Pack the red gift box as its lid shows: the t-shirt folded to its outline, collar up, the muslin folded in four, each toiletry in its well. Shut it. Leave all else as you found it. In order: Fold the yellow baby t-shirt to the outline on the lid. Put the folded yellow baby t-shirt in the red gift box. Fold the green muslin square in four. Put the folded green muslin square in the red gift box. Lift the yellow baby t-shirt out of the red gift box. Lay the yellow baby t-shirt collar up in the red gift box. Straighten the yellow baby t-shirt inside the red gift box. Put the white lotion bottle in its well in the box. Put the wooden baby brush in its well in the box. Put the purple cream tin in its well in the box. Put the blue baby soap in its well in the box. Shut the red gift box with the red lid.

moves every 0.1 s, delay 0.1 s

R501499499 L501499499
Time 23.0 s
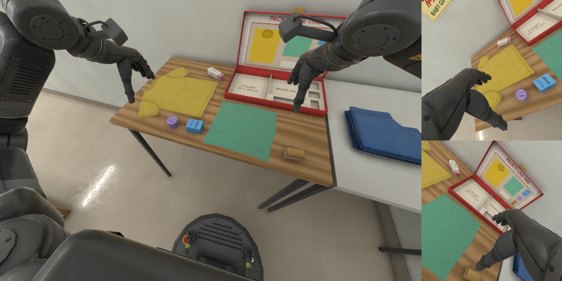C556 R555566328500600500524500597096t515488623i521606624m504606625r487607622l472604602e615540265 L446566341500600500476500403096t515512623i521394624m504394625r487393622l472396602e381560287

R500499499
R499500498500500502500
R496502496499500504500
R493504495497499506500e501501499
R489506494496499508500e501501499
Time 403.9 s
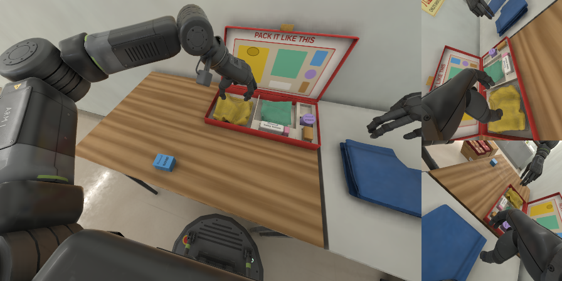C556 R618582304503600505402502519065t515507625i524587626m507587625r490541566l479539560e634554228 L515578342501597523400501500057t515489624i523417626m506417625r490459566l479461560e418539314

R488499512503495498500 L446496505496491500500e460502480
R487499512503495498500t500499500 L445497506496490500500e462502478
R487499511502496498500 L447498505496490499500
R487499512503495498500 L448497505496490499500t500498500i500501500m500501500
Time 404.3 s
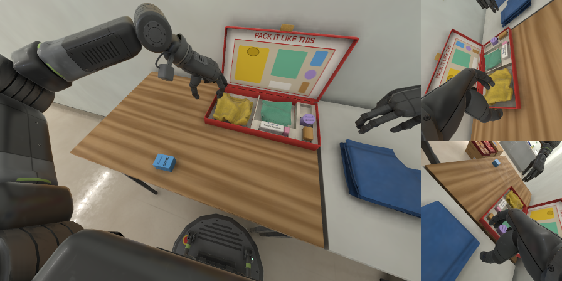C556 R614582309505599509401504512066t515507625i524587626m507587625r490541566l479539560e633555232 L493577344499599517401501487056t515489625i523418626m506418625r490459566l479461560e401540306

R487499512503495498500 L448497506496490499500t500493499i500503499m500504499r500500498l500500499
R487499512503495498500i500501500m500501500 L449497506496490500500t500498500i500501500m500501500r500501500l500501500
R488499512503495498500 L450497505496490499500t500501500
R488499512503495498500 L451497505496491499500r500500501l500500501e478503476
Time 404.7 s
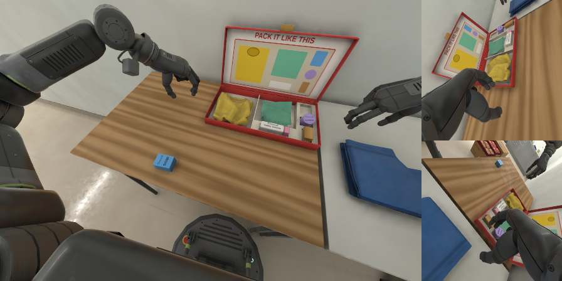C556 R609582314507599513400507505067t515506625i524588626m507588625r490541566l479539560e632555237 L472577347498599511404501472050t515485624i523419625m506420625r490460565l479461559e388543295

R488499511503496498500 L453497505496491499500e481501477
R489499510502496498500t500499500 L455497505497491500500i500501500
R489499510502496498500 L456498504497492500500
R490500510502496498500 L458498504497492499500
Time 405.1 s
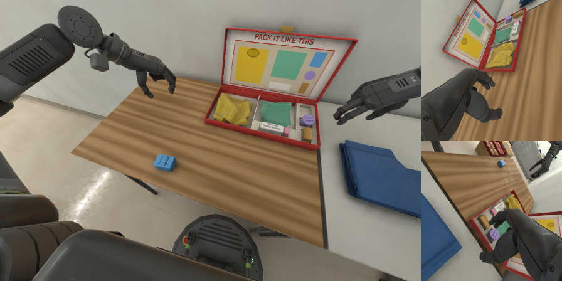C556 R605583320509598517400509499067t515506625i524588626m507588625r490541566l479539560e630556243 L453576349498600506408501460053t515487624i523419626m506419625r490460566l479461560e379545286

R491499509503496498500 L461498504497492499500
R492499508503496499500m500501500 L464497504497493499500t500499500
R492499507502496499500 L466497504497494500500
R494499505 L474498502498495500500
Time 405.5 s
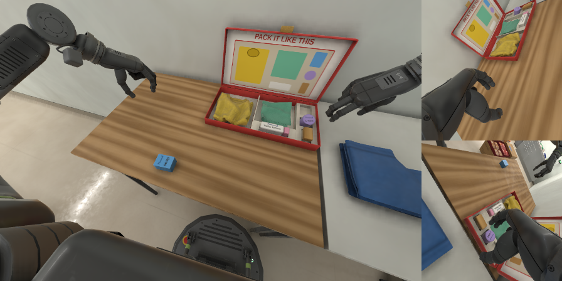C556 R601583324510597521401511494068t515505625i524588626m507588625r490541566l479539560e628556247 L437576351500600501413501451053t515487624i523419626m506419625r490460566l479461560e375547279

R497499502501499499500 L487499500
hold
L501498499
hold
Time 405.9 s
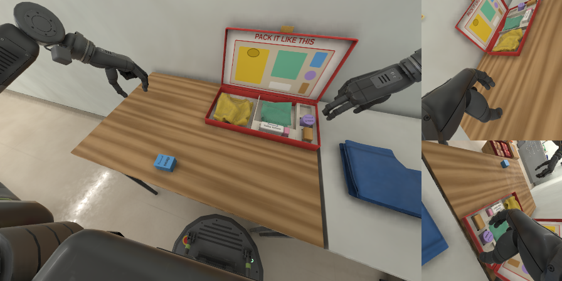C556 R600583325511597522401513492068t515505625i524588626m507589625r490541566l479539560e627556249 L432576352500600500415500448052t515487625i523419626m506419625r490460566l479461560e374547276

hold
hold
R501499499 L501499499
R502500499 L502499499
hold
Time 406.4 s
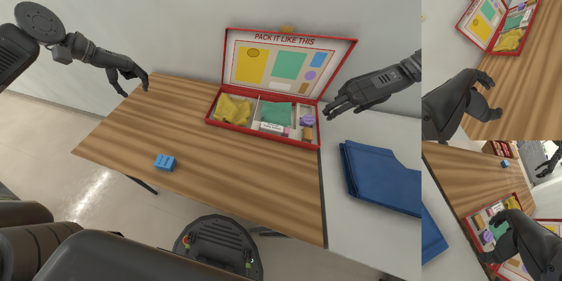C556 R600583325511597522401513492068t515505625i524588626m507589625r490541566l479539560e627556249 L432576352500600500415500448052t515487625i523419626m506419625r490460566l479461560e374547276

hold
hold
R496503502501499500500t500499500i500501500
R492508506502497499500t500504500i500499500m500498500r500500499l500500499
R489511509502495499500t500501500m500499500r500499500l500499500
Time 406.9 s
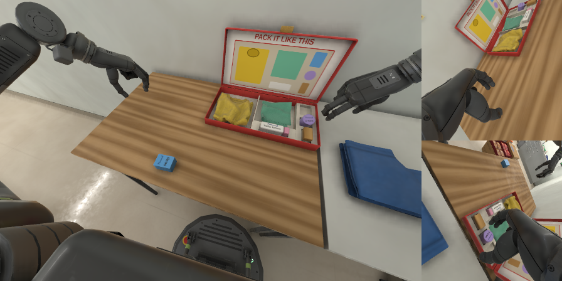C556 R599584326511597523401513492068t515505625i524588626m507589625r490541566l479539560e627556249 L432576352500600500415500448052t515487625i523419626m506419625r490460566l479461560e374547277

R489512510502495499500t500503500m500498500l500500499
R488513511503495499500t500500499r500500501l500500501
R487514511503495498500t500502500m500498500l500501500
R487514512503495498500t500507500i499497500m500496500r500501498l500501499
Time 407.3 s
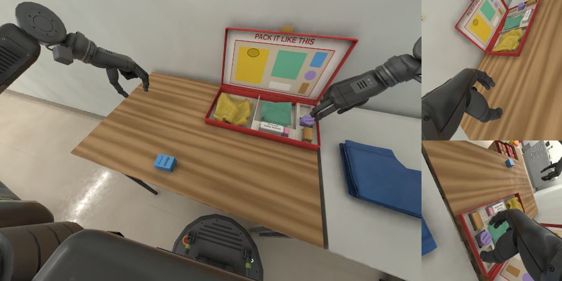C556 R595590331510596526402515485064t515508624i524587626m507587625r490540566l479539559e625558252 L432576352500600500415500448052t515487625i523419626m506419625r490460566l479461560e374547277

R488515512503495499500t500501500i500497500m500498500r500500499l501500500e494503510
R492516510503496499500t500504500i500499500m500498500
R496516508502497499500t500499500i500499500m500499500r500500501l500499501
R499515506t500502500
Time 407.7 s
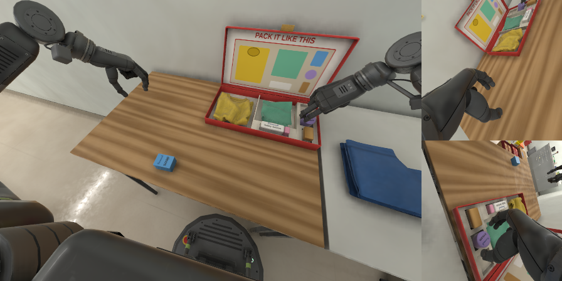C556 R590597336511595531404518479058t515512624i524585626m507584625r490540565l479539559e622560257 L432575351500600500415500448052t515487625i523419626m506419625r490460566l479461560e374547276

R501515504t500506500i500497500m500497500r500500499l500500499
R502513503t500501500i500501500m500499500r500500501l501500500
R502510503t500504500i500498500m500497500r500500499l500500499
R501508502t500497500m499500500r500500501l500500501
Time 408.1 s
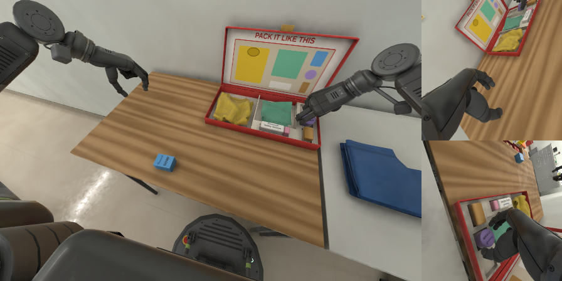C556 R590602338511594531404518478053t515515624i524584626m506582625r490540566l479539559e621562258 L432575351500600500415500448052t515487625i523419626m506419625r490460566l479461560e374547276

R501507501m499500500
Rm500501500
R501501500
hold
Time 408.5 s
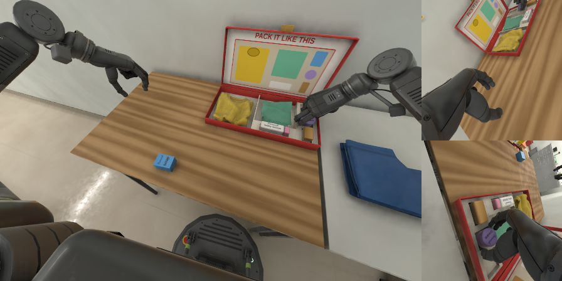C556 R591604339510594531404518478055t515513624i523582626m506582625r490540566l479539560e620564258 L432575351500600500415500448052t515487625i523419626m506419625r490460566l479461560e374547276

hold
R501500499t500502500m500499500
Rt500506500i500497500m500497500r500500498l500500498
Rt501511499i500495499m500495499r500500497l501500497
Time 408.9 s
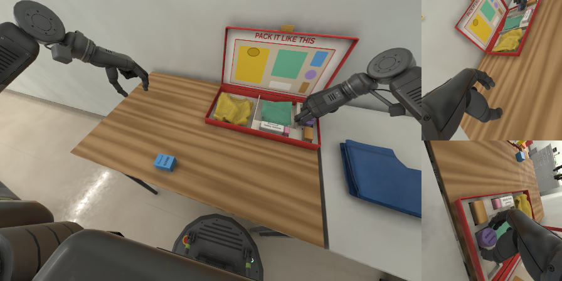C556 R591604339510595531404517478054t515513624i524582626m506582625r490540566l479539560e620564258 L432575351500600500415500448052t515487625i523419626m506419625r490460566l479461560e374547277

Rt501512498i500493499m500494499
Rt501510498i500493499m500494499r500500497l501501497
Rt499495501i500499501m500500501r500500502l500500502
R500498499t499497501
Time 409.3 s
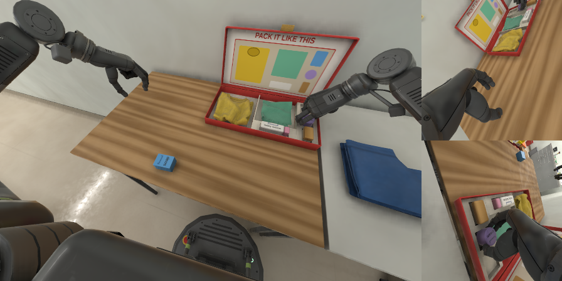C556 R591605339511595531404518478039t516523623i524577625m506576625r490540563l479539556e620564258 L432575351500600500415500448052t515487625i523419626m506419625r490460566l479461560e374547276

Rt500503500i500499500m500499500r500500502l500500502
Rt501511498i500496499m500495499r500501498l500501498
Rt501512498i500494499m500494499r500500497l501500497
Rm500495499r500500497l501500497
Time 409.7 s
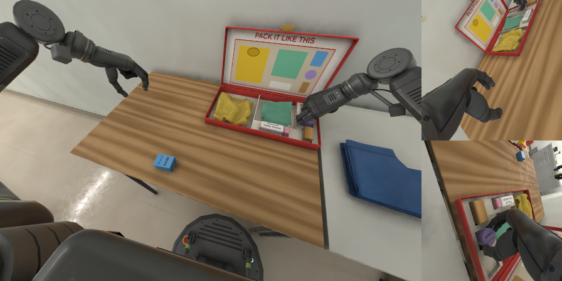C556 R591604339511594531404518479037t515523624i524575625m506575625r490541564l479540558e620564258 L432575351500600500415500448052t515487625i523419626m506419625r490460566l479461560e374547276

Rr500500497l501500498
Rt501504500i499497500m500498500l500500498
Rr500500497l500500498
Rr499501498l500501498
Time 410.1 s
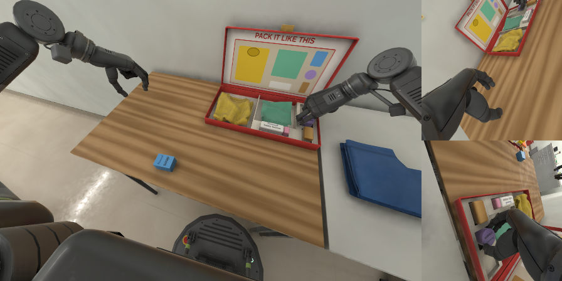C556 R591604339511594531404518479035t515524624i524574625m506573625r491541561l479539555e620564258 L432575351500600500415500448052t515487625i523419626m506419625r490460566l479461560e374547276

hold
R501499499t501505499l500501500
R500497498
R500495497t501507499i500496499m500497499
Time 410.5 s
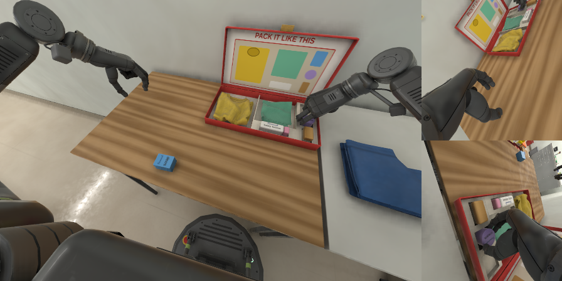C556 R591604339511594531404518479035t515524624i523574625m506573625r490541559l479541553e620564258 L432575351500600500415500448052t515487625i523419626m506419625r490460566l479461560e374547276

R500495497
R501496499498500501500t500502500i500498500
R501497501494500503500t500501500m500499500
R501497503490500504500t500502500i500498500m500498500
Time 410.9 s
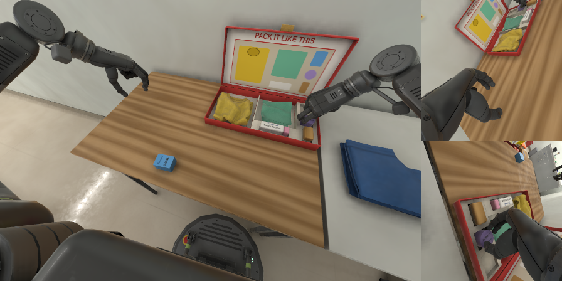C556 R591602338510595529404517478027t516529623i523571625m506570624r490541559l478541554e620563258 L432575351500600500415500448052t515487625i523419626m506419625r490460566l479461560e374547276

R502498503489500504500t499498501i500499500m500500501r500499507l500498506
R502498502491500503500t499501501i500496500m500497501
Rt499502501m500497501
Ri500496500m500496500
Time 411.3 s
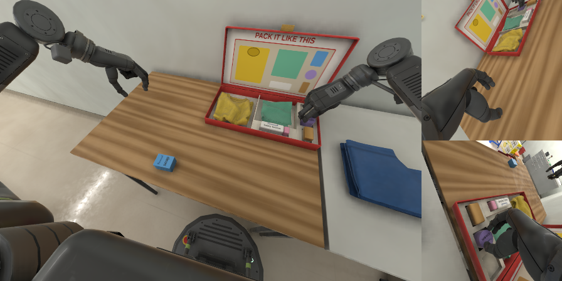C556 R591602339505599516403509476025t515529624i523569625m506569625r490540565l478539559e615562265 L432575351500600500415500448052t515487625i523419626m506419625r490460566l479461560e374547276

Rt500504500i500502500m500495500
R501498499t500493500i500502500m500502500
R501496499t500493500
R501492499t500494500i501500500
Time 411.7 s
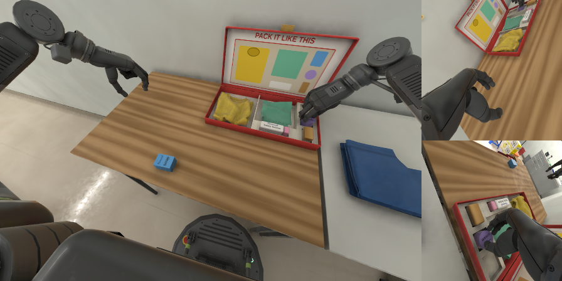C556 R591602339505599516403509476024t515529625i523569625m506567626r490540566l478539560e615561266 L432575351500600500415500448052t515487625i523419626m506419625r490460566l479461560e374547276

R500487499t500495500i500503501m500504500
R500482499i500502500m500503500
R498477497t500494500i500505500m500506500
R497477497
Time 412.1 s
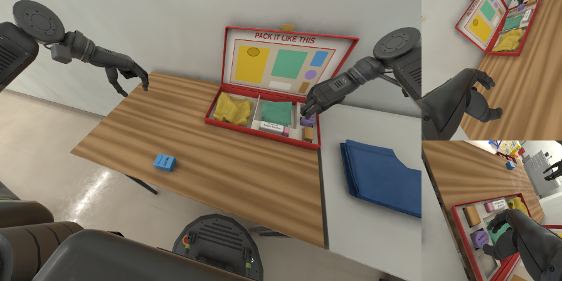C556 R591596339505599516403509476034t515523625i524571626m506572626r490540566l478539560e614560266 L432575351500600500415500448052t515487625i523419626m506419625r490460566l479461560e374547276

R498485497
hold
Ri500501500
hold
R500499499m500499500
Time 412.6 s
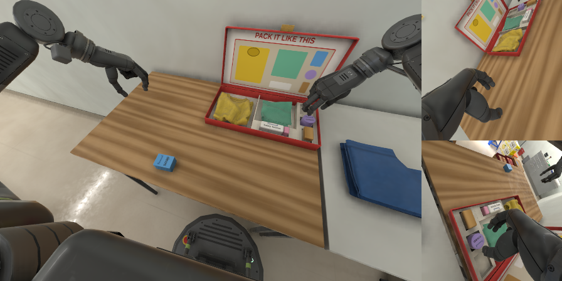C556 R590591338505599516403509476041t514519625i524575625m506575626r490540566l478539560e615557266 L432575351500600500415500448052t515487625i523419626m506419625r490460566l479461560e374547276

R492497497500499501500t501499500i500501500m500501500
R481494494501497503500m500500499
R473491492501495504500t500498500i500502500m500502500
R469490491502495504500t500499500i500501500m500501500
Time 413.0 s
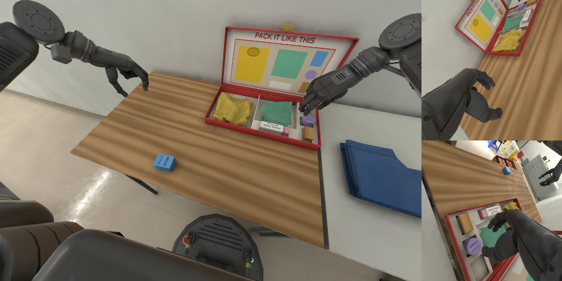C556 R585590337502599517404507474043t515518625i524576625m506576625r490540566l478539560e615558266 L432575351500600500415500448052t515487625i523419626m506419625r490460566l479461560e374547276

R467490491502495504500t500497500i500502500m500503500e499500501
R465490490502495504500t500499500i499500500m500501500e499500502
R463489489501494504500t500497500i500503500m500503500e496501504
R461491489501493504500t500499500i500501500m500501500e494503506
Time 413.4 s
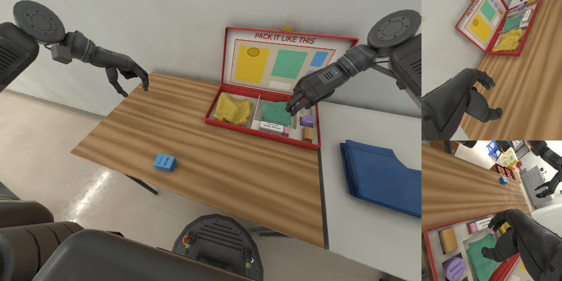C556 R571586334496598519406503467047t515516625i524577625m506578625r490540566l478539560e615558266 L432575351500600500415500448052t515487625i523419626m506419625r490460566l479461560e374547276

R459493488502492504500t500497500i500503500m500502500e492503508
R458498487502490502500t500499500i500501500m500501500e490504509
R456499486502489502500t500497500i500503500m500502500e488504512
R455499486501489502500t500499500i500501500m500501500
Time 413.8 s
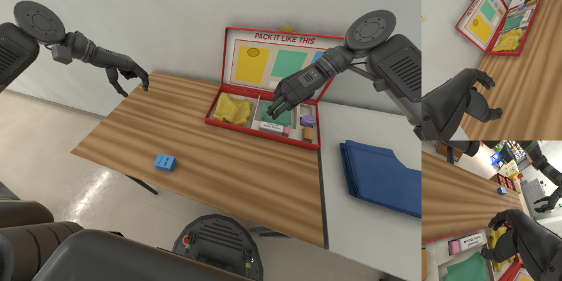C556 R553585329490597520411500455051t515514625i524580625m506580625r490540566l478539560e612560269 L432576351500600500415500448052t515487625i523419626m506419625r490460566l479461560e374547276

R454499485501489502500t500497500i500502500m500502500
R453498485501489501500t500499500m500501500
R453499485502489501500t500497500i500502500m500503500
R453499485502488502500t500499500i500501500m500501500e477501516
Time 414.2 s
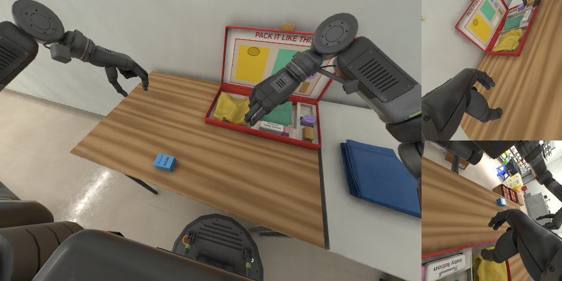C556 R534584324485597520419500442055t515512625i524582625m506582625r490540566l478539560e605561275 L432575351500600500415500448052t515487625i523419626m506419625r490460566l479461560e374547276

R453499485502488502500t500498500i500502500m500503500e475500516
R453499485502489502500m500501500e472499517
R453499485501489501500t500498500i500503500m500502500
R453499485501489501500i500501500
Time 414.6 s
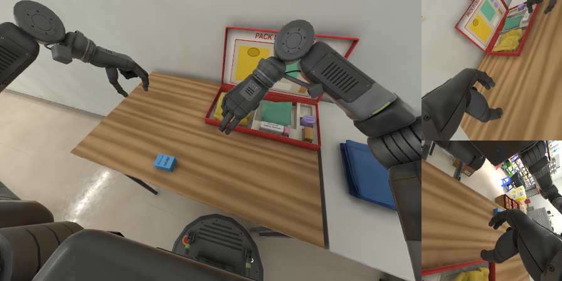C556 R514585318480596519429500429059t515510625i524584625m506584625r490540566l478539560e595562282 L433576351500600500415500448052t515487625i523419626m506419625r490460566l479461560e374547276

R454501485501488502500t500498500i500502500m500502500
R456504485501488502500
R457506484501487501500t500498500i500502500m500502500
R458507483501487501500e463499511
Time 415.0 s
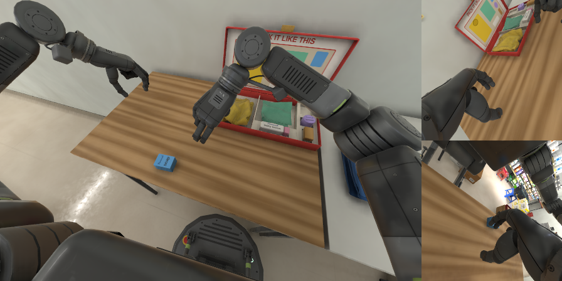C556 R495586312476596516443499418063t515508625i524586625m506586625r490540566l478539560e581563288 L433576351500600500415500448052t515487625i523419626m506419625r490460566l479461560e374547276

R459507484501487501500t500498500i500502500m500502500e463497509
R461507485501488501500e465491507
R462507485500489501500t500498500e466484506
R463507485500489501500i500501500m500501500e467480505
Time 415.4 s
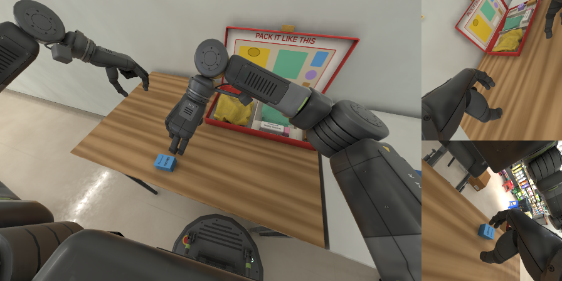C556 R478589306472595512458500409066t515506625i524588625m506588625r490540566l478539560e566561292 L433576351500600500415500448052t515487625i523419626m506419625r490460566l479461560e374547276

R466508487501490501500e466480504
R469510488501490501500e467482501
R474513490500492500500e470487499
R479517491500494500500e472498499
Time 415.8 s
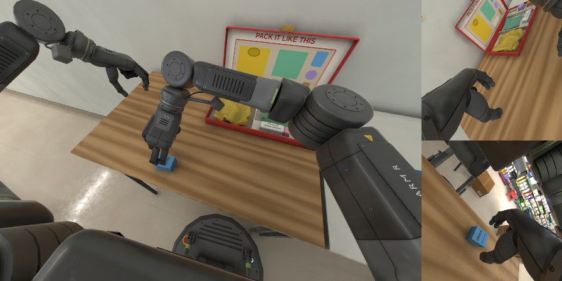C556 R463593301470595508472500404068t514505625i524588625m507588625r490540566l478539560e553553293 L433575351500600500415500448052t515487625i523419626m506419625r490460566l479461560e375547276

R486514495500496500500e482504498
R495506497
hold
hold
